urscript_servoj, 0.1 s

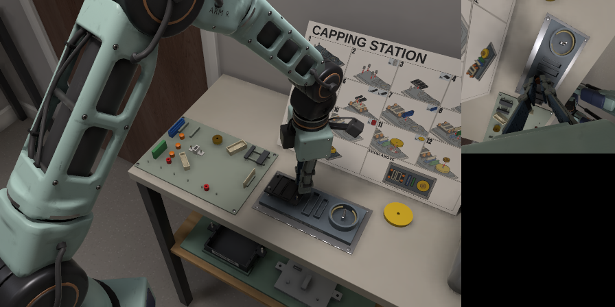R joints 45 39 -8 101 9 40 27, 348 -390 59, 1 0 -100, -100 -9 -1, 12. Torso joints 334. Base. Camera -205 -255 775, 67 1 -74, -5 -100 -6
servoj([0.7831, 0.6778, -0.1433, 1.7695, 0.1544, 0.7013, 0.4678])
rq_move(233)
set_torso([0.334])
set_base([0.000, 0.000, 0.0000])

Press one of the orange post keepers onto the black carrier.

servoj([0.7831, 0.7001, -0.1408, 1.7643, 0.1576, 0.6866, 0.4680])
rq_move(242)
set_base([0.000, 0.000, 0.0002])
